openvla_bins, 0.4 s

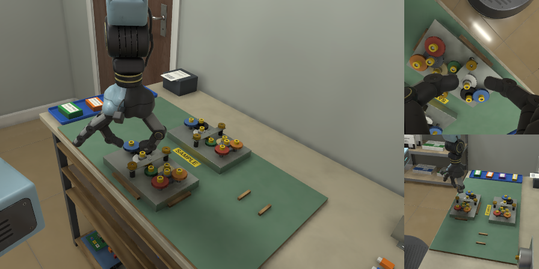R -180 30 774, -9 83 54, -99 -13 4, 39, tips 0 -32 158, 30 125 156, 0 30 160, -30 126 156. Camera 596, 10 -84 -54

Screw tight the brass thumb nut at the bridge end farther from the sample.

132 93 106 128 128 128 120 128 118 142 128 128 128 128 139 142 128 127 129
